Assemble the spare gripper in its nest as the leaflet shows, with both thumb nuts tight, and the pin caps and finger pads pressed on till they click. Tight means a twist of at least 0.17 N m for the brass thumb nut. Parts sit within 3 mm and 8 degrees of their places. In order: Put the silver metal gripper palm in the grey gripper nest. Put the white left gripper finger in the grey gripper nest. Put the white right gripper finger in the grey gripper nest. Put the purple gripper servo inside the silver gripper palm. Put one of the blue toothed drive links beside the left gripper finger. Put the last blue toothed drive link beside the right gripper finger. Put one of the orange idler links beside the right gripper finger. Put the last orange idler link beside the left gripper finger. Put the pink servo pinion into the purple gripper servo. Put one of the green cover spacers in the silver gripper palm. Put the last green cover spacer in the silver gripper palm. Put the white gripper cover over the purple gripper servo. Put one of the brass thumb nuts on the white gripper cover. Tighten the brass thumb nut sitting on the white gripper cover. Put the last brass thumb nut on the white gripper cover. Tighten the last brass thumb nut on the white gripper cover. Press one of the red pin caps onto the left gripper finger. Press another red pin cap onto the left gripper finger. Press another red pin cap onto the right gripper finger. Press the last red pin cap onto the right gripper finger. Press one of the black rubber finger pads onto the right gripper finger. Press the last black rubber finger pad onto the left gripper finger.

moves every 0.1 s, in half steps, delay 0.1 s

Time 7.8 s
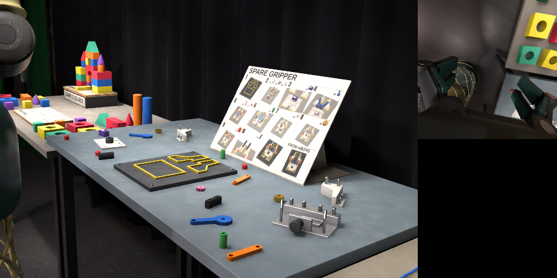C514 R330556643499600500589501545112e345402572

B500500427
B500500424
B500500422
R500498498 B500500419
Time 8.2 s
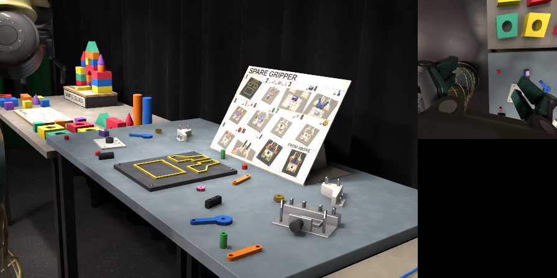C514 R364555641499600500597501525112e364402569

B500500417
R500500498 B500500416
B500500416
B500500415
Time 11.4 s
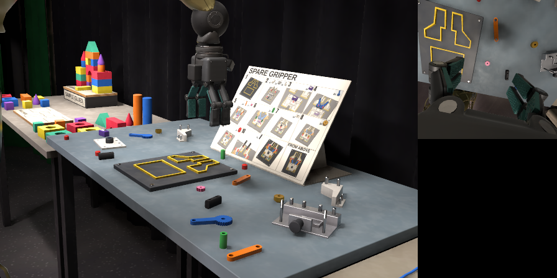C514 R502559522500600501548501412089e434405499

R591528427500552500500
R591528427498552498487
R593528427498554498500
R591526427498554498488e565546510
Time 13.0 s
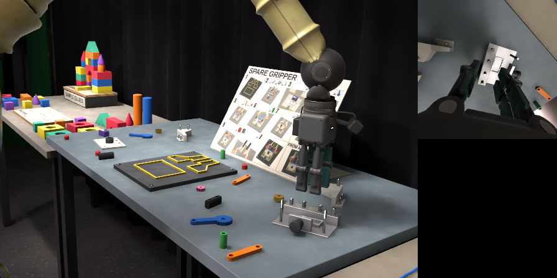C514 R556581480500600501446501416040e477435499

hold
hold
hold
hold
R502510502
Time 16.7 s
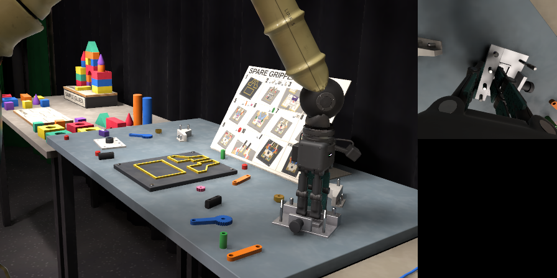C514 R557595480500600501446501416024e488439480

R498500498e508496443
Re508498443
Re508500445
R500496502e505500448
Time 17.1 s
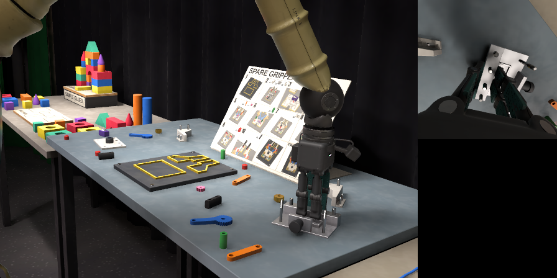C514 R557595480500600501446501416024e490438467

R500482502502500500500e496492467
R495462505e482476487
R481436517500502500500e463456501
R464422532498506500500
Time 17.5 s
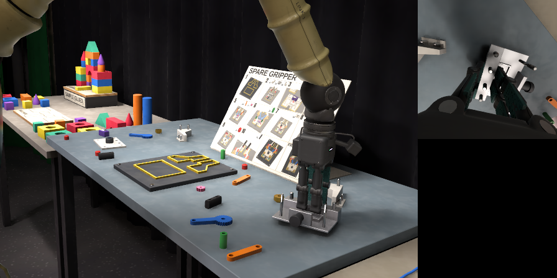C514 R556590480500600502446501416024e489436459

R439440554498510500500
R420470573500512502500
R412490580500512502500
R412496582500512502500
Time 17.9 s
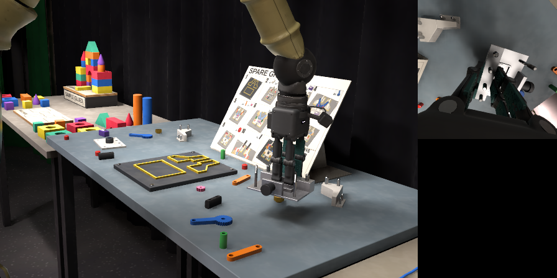C514 R544580491500600502441501419024e478425468

R410496581500512500500e457476567
R410496581500512500500
R412496582500512502500
R412496584500512502500
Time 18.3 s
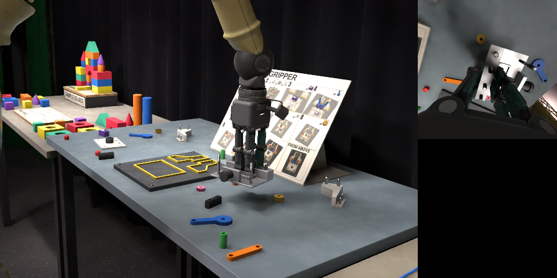C514 R522580510500600501433501426024e468419483

R412496584500512500500
R410496581502512500500
R410496579502512502500
R412496580500512502500
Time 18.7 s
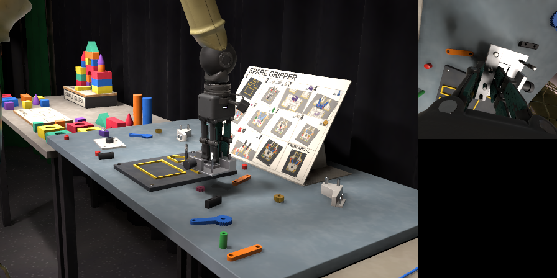C514 R503580528501600502426502433024e455416499

R412498582500512502500e439496558
R414498582500512500500e447498547
R419502575502512500500e449500544
R429508564502510502500e457506545
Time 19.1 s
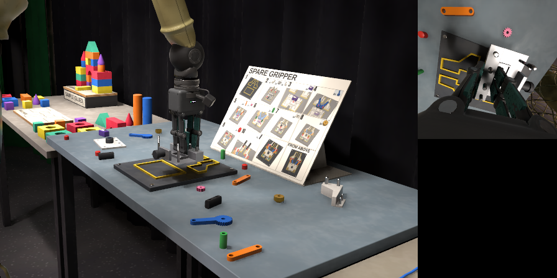C514 R484580545501600501420501440024e442415512

R449522548502506502500e478516541
R468532531502504502500e500522533
R485530514e513520519
R497518504500500500500e513514508
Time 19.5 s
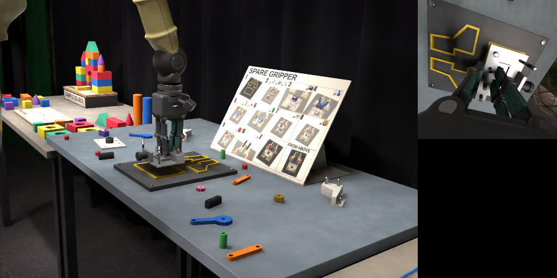C514 R474586554500600502417501444024e436418522

R500506500
hold
hold
R500498500
hold
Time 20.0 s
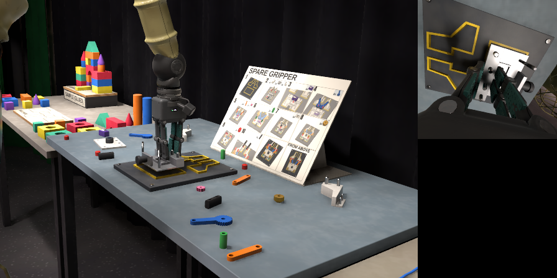C514 R474587554500600502417501444024e437420523

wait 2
R500498498
R499502496
R497504495
R498504500
R500506500
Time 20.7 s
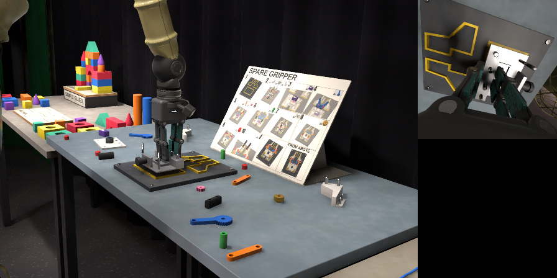C514 R474588554500600502417501444024e438420523

R500506502
R498506502
R498506500
R498508500
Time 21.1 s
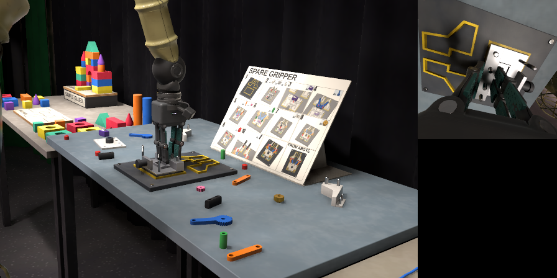C514 R474590554500600502417501444024e439421524

R500508500
R500506500
hold
hold
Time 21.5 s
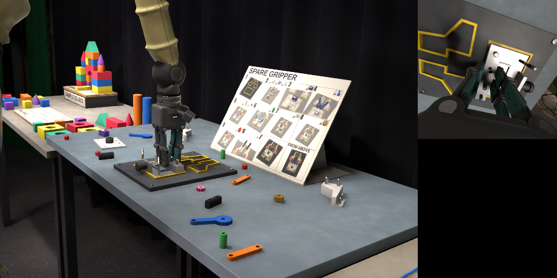C514 R474592554500600501417500444024e440423525

R500502500502500500510
R500502500500500500504
R500496500
R498482500
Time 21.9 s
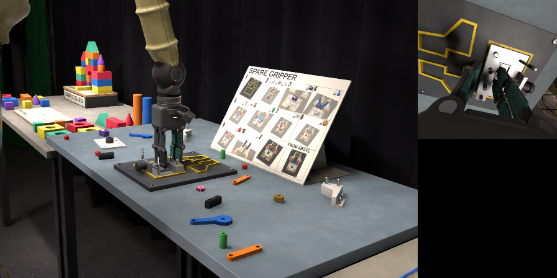C514 R474592554500600501417501444033e440423526

R498464500
R499440504
R502422521500502500505
R504428556500506500500
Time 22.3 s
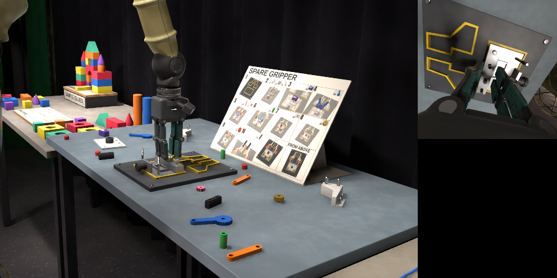C514 R474585554500600501417501444028e435418522

R506450589500508500505
R508476611500508500500e484518534
R509494619500508500505e519528530
R511500618500508500500e533536528
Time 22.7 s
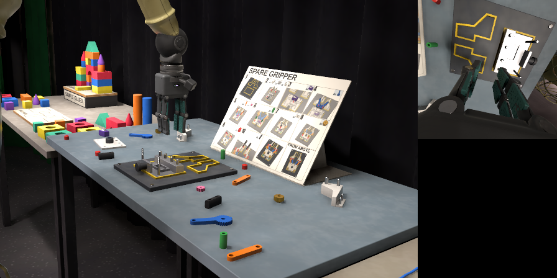C514 R475573571500600501415501448037e425416525

R511500620500508500504e528540536
R506500623502510500500e528544538
R506502623502510500505e534546535
R508502621502508498500e543552532
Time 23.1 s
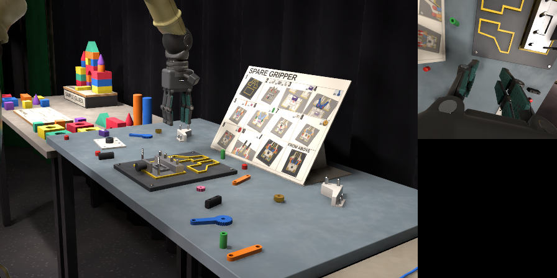C514 R477573594500600500412500453046e431425533

R511500620502508498504e538556537
R508500621502508500500e533562541
R506500623500508500505e531568544
R509502619500508498500e528574546
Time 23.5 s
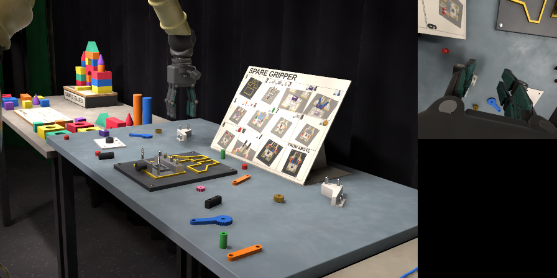C514 R478572624500600501409500460056e438437542

R509504618502510498503e526580547
R509514607502508498500e515584550
R507526593502506498500e509584548
R503542562502504500500e519574532
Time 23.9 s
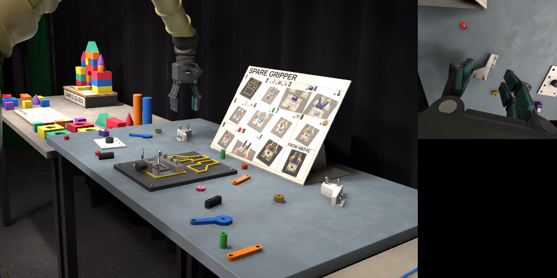C514 R480573649500600500406500466064e443455552

R500548533e521556516
R500540512e513532508
R499524504502500498500e505514505
hold
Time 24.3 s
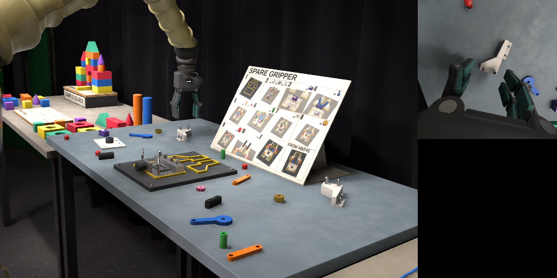C514 R481582658500600500405500467064e447468558

R500504498
hold
hold
hold
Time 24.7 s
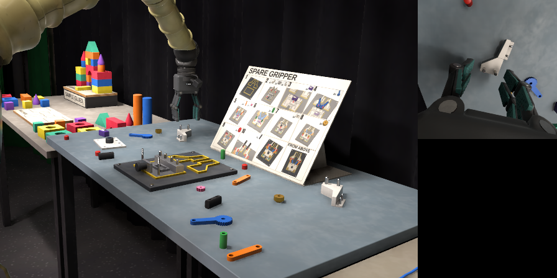C514 R481583658500600501405500468064e447468558

hold
R500500498
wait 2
R500502500
R496510499500502500500
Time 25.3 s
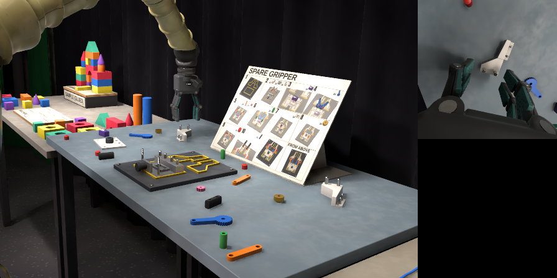C514 R481584658500600501405501468064e447468558

R492520501
R492528501
R492534499
R496536499
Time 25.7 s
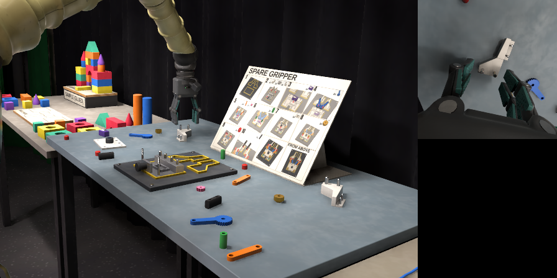C514 R480587658500600501405501468064e447470559

R498534500
R500526500
R500518500
R500508500
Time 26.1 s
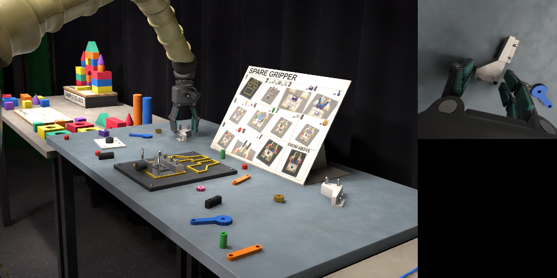C514 R479595658500600500405500468064e447474561

hold
R500498500500500500491
hold
hold
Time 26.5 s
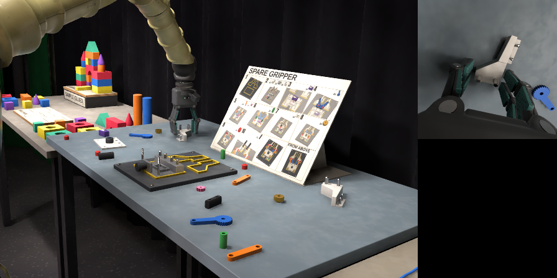C514 R479596658500600501405500468064e447475561

hold
R500500498500500500460
R500500498500500500460
R500500500500500500490
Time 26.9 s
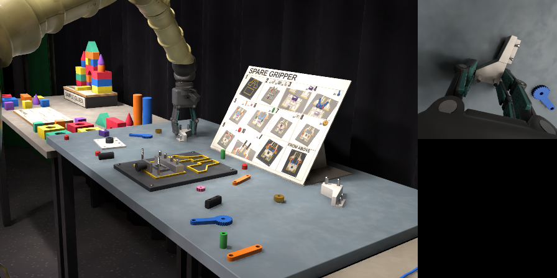C514 R479596658500600500405500468048e447475561

R498500500500500500490
R498500500500500500490
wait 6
R502500500
hold
hold
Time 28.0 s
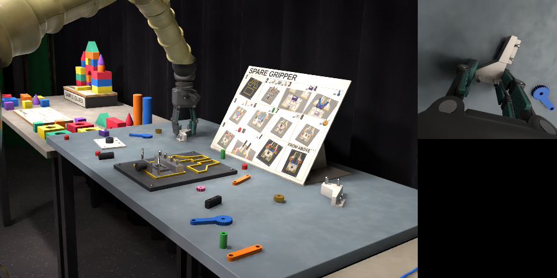C514 R479596658500600500405500468048e447475561

hold
R500486500
R500466502
R500434500
R499412494500498500500e498446475
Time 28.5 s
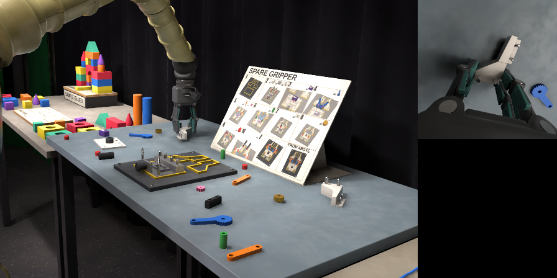C514 R480594658500600501405500468048e446473560

R499404471500484500500
R498414445500466502500
R499444416498448502500
R498476398498436502500e543428422
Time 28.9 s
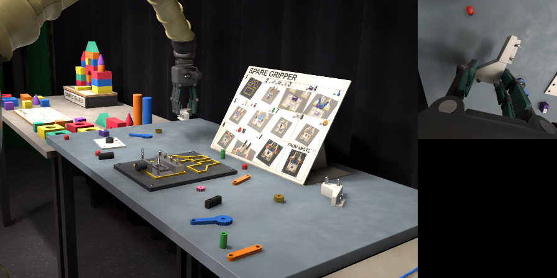C514 R479574652501600501410501457048e447457552

R497496392498432502500e552440418
R498500390498432502500e552448414
R496500389498432502500e550456414
R496498389498430502500e551460412
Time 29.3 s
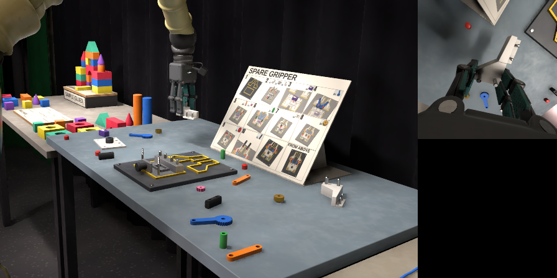C514 R479571629501600501441501419048e456443534

R498500388498430500500e551466410
R498502388498432500500e551472408
R496502389498432502500
R498500390498432502500
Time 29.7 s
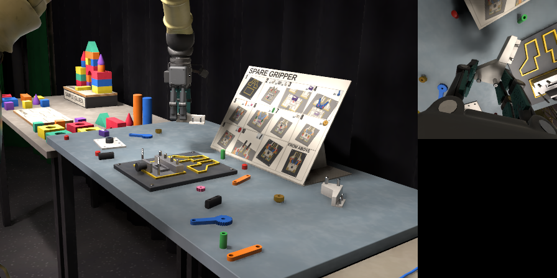C514 R479571605501600501489501401048e467435515

R498506390498432500500
R497514396500434500500e545500409
R497538414498446502500e546518437
R499562439498462502500e537528478
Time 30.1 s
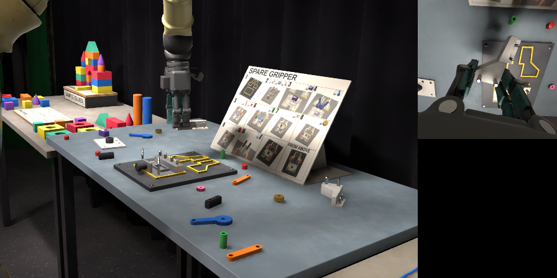C514 R478573582501600502539501408048e477432494

R498570469498480500500e522528512
R498560489500492500500
R498538498
R500522498
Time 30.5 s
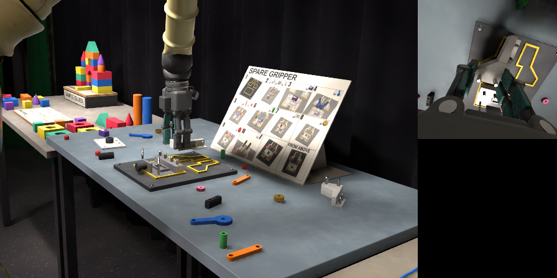C514 R478586573500600501556501417048e483438494

R500510500
hold
R497500504
R498500502
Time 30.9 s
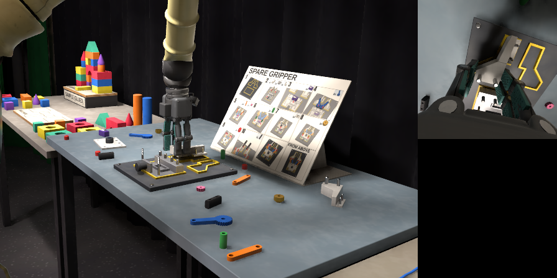C514 R478589573500600501556501417048e483439496

hold
hold
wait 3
R500502498498500498500
R501504496
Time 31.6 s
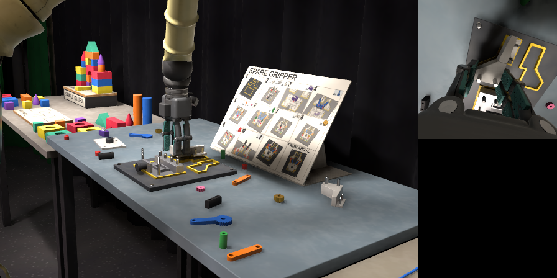C514 R478589573500600501556501417048e483439496

R499506496
R501508496
R500510500
R500508502
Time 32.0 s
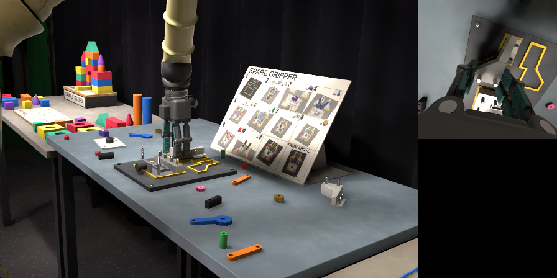C514 R478591572501600501556500417048e482439498

R500508500
R500508500
hold
R500500500
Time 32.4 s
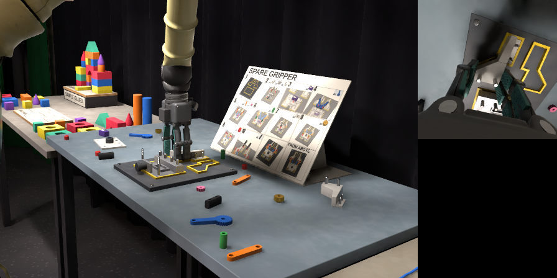C514 R478593573501600500556500417048e482440499

hold
hold
R500500500500500500510
R500500500500500500505
hold
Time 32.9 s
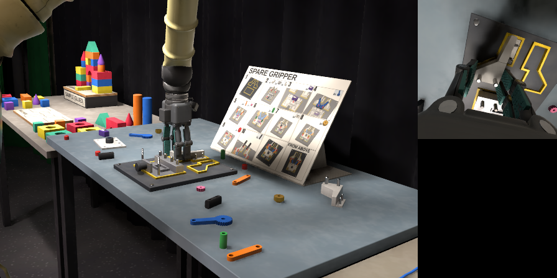C514 R478593573501600501556500417057e482441499

hold
hold
R498500500
R498492500
R500476500e501492482
